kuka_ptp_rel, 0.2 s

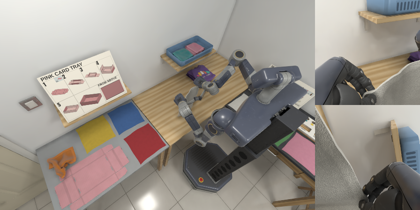R joints 4 103 -103 107 49 -104 77, 466 -38 272, 29 -54 -79, 95 26 17, 0, tips 16 41 123, 22 55 126, 4 52 124, -12 48 122, -28 50 109. L joints -2 13 24 130 42 -98 8, 423 151 262, 17 -59 -79, -98 0 -21, 0, tips 17 -41 123, 21 -56 124, 4 -55 124, -13 -53 122, -27 -54 109. Torso joints 583. Base. Camera -67 754 1225, 47 -34 -81, -56 -83 2

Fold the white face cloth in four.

R: PTP_REL {A1 -0.20, A2 -0.08, A3 -0.02, A4 -0.02, A5 0.01, A6 -0.15, A7 0.11}
